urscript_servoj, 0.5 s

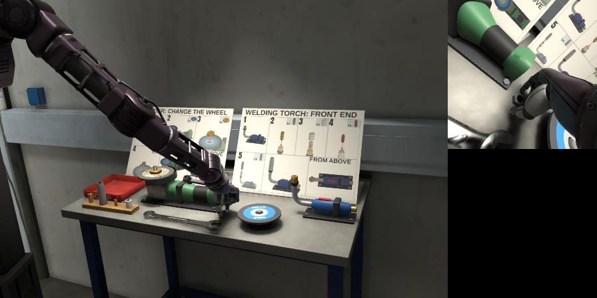R joints -8 42 4 37 -72 23 113, 270 -552 13, 0 0 -100, 94 -35 0, 22, tips 13 15 105, 13 63 105, 6 37 62, -8 34 56, -18 33 50. Torso joints 940. Base. Camera -853 -672 550, 95 9 -29, 7 -99 -7
servoj([-0.1454, 0.7319, 0.0755, 0.6459, -1.2559, 0.3957, 1.9722])
rq_move(186)
set_thumb([0.013, 0.015, 0.105])
set_index([0.013, 0.063, 0.105])
set_middle([0.006, 0.037, 0.062])
set_ring([-0.008, 0.034, 0.056])
set_little([-0.018, 0.033, 0.050])
set_torso([0.940])
set_base([0.000, 0.000, 0.0000])

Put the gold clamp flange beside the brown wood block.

servoj([-0.2983, 0.8500, -0.0430, 0.8835, -1.3172, 0.2858, 2.2934])
rq_move(151)
set_thumb([0.013, 0.007, 0.105])
set_index([0.013, 0.072, 0.105])
set_middle([0.006, 0.037, 0.063])
set_base([0.000, 0.000, -0.0001])
